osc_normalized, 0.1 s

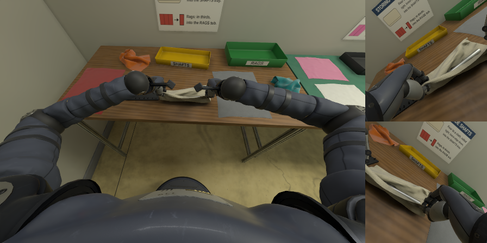R 542 -97 913, 16 10 -98, 99 5 16, 0, tips 16 48 121, 20 58 125, 3 53 124, -12 51 122, -28 53 109. L 544 124 912, 12 -9 -99, -99 5 -13, 0, tips 17 -48 121, 22 -59 127, 4 -52 124, -13 -49 122, -28 -50 109. Base. Head 3 58. Camera 119 4 1351, 53 3 -85, 5 -100 0

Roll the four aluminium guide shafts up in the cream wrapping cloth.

[0.000, 0.000, 0.000, 0.000, 0.000, 0.000, 1.00, 0.000, 0.000, 0.000, 0.000, 0.000, 0.000, 0.000, 0.000, 0.000, 0.000, 0.000, 0.000, 0.000, 0.000, 0.000, 0.000, 0.000, 0.000, 0.000, 0.000, 0.000, 1.00, 0.000, 0.000, 0.000, 0.000, 0.000, 0.000, 0.000, 0.000, 0.000, 0.000, 0.000, 0.000, 0.000, 0.000, 0.000, 0.000, 0.000, 0.000, 0.000, 0.000]
